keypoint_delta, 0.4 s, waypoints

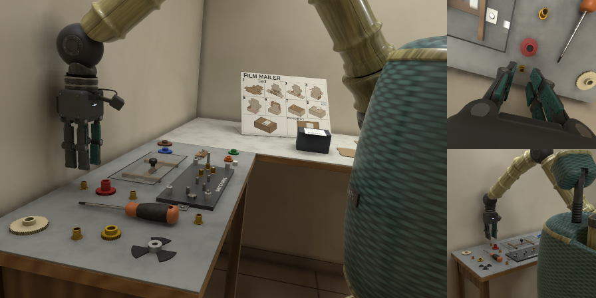R -284 222 684, 1 100 0, -19 0 -98, 30. Base. Camera 293, 2 25 97, 100 -9 0

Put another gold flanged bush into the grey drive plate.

R501505500497499491500499507
